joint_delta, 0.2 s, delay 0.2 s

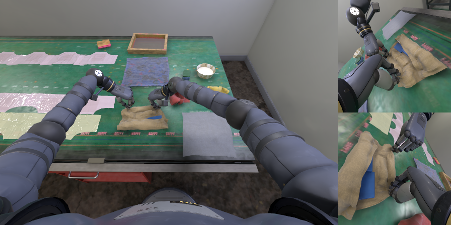R joints 62 3 -82 46 90 -43 -42, 608 78 865, 1 3 -100, 31 95 3, 0, tips 16 31 123, 23 44 123, 5 41 123, -10 43 56, -22 42 51. L joints 48 29 -41 54 86 -83 -86, 587 221 897, 0 -4 -100, 6 100 -4, 0, tips 16 -33 123, 24 -45 124, 6 -42 123, -10 -43 56, -22 -42 51. Torso joints 800. Base. Head 0 55. Camera 122 0 1500, 57 0 -82, 0 -100 0

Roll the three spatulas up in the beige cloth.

R504511496527491500523500t501519493i498494497m500495497r500500500l500500500 L501499500498500500499500t501484494i497507497m499506496r500500500l500500500 B500500500
